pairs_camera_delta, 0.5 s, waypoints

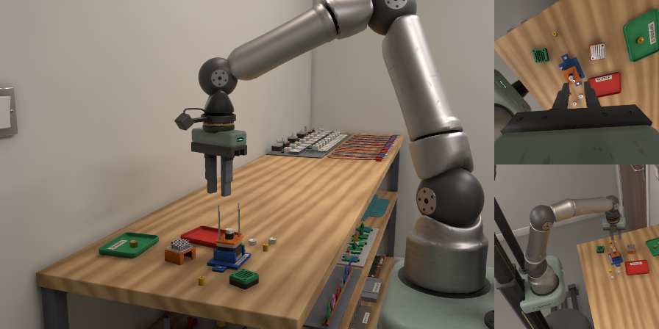R -57 49 1056, 0 98 20, -77 -13 63, 28. Camera 414, 0 -98 -20

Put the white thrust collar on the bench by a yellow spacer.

position x=+20 y=+10 z=+0 rotation rx=+0.0 ry=-13.3 rz=-2.9
